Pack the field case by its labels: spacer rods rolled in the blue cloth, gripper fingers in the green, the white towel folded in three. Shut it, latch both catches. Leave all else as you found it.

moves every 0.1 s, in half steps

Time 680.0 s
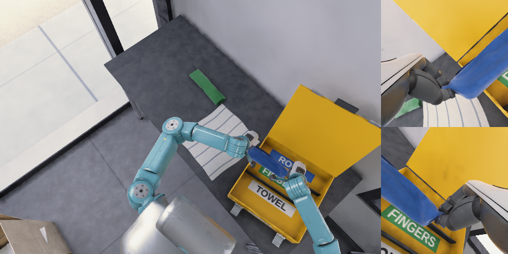C567 R593783314499600500560500580000t516539624i522552626m504544623e601748226 L550783348500600500436500423000t517464625i521448626m502453624e470758357

B501495501
B501495500
B500495500
B500495501
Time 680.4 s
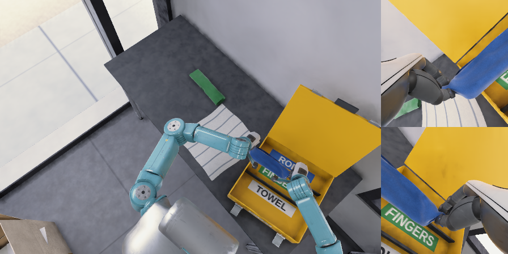C567 R595783313499600500560500580000t516539624i522552626m504544623e603748225 L552783346500600500436500423000t517464625i521448626m502453624e472758356

B500495501
B501495501
B501495500
B500495500
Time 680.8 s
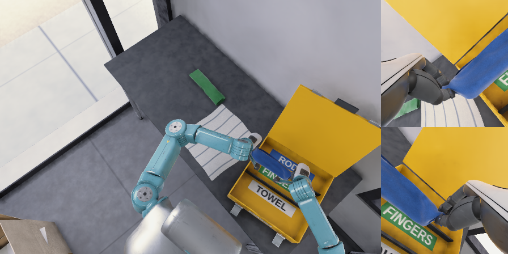C567 R596783312499600500560500580000t516539624i522552626m504544623e605748224 L554783345500600500436500423000t517464625i521448626m502453624e474758354

B500496501
B500496501
B501496500
B501496500
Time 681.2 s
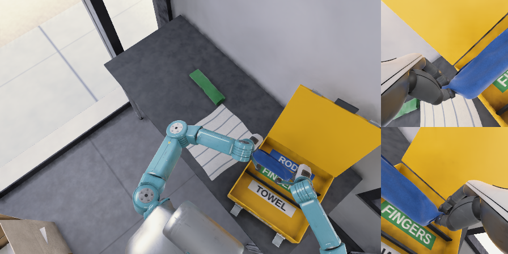C567 R597783311499600500560500580000t516539624i522552626m504544623e606748223 L555783344500600500437500423000t517464625i521448626m502453624e475758353

B500497500
B500498500
B500498501
B500498501
